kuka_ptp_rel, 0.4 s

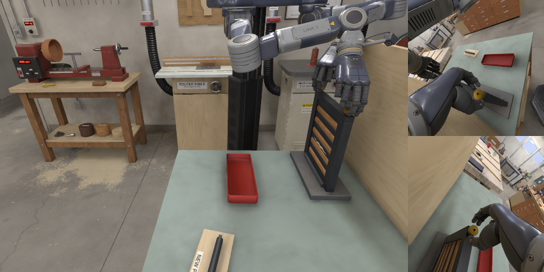R joints 28 80 -76 86 40 -104 87, 580 -176 316, 1 0 -100, 76 -65 0, 33, tips 15 23 124, 23 71 125, 6 71 125, -10 40 66, -21 39 59. L joints 25 99 -94 105 93 -47 7, 392 -58 314, 0 0 -100, -26 97 0, 33, tips 15 -23 125, 24 -70 126, 6 -71 125, -10 -40 66, -21 -39 59. Torso joints 692. Base. Camera 945 -838 578, -78 42 -47, 48 87 -3

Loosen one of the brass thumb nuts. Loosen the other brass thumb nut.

R: PTP_REL {A1 -0.22, A2 -0.04, A3 -0.03, A4 -0.41, A5 -0.07, A6 0.06, A7 0.14}
R: GRIP(26.2)
R: SET_thumb({thumb_x -0.4, thumb_y 5.6, thumb_z -0.1})
R: SET_index({index_x 0.0, index_y -5.1, index_z 0.0})
R: SET_middle({middle_x 0.0, middle_y -5.4, middle_z 0.1})
L: PTP_REL {A1 0.22, A2 -0.18, A3 0.09, A4 -0.06, A5 0.21, A6 0.00, A7 -0.45}
L: GRIP(24.5)
L: SET_thumb({thumb_x -0.1, thumb_y -6.6, thumb_z 0.0})
L: SET_index({index_x 0.0, index_y 6.1, index_z 0.0})
L: SET_middle({middle_x 0.0, middle_y 4.9, middle_z 0.0})
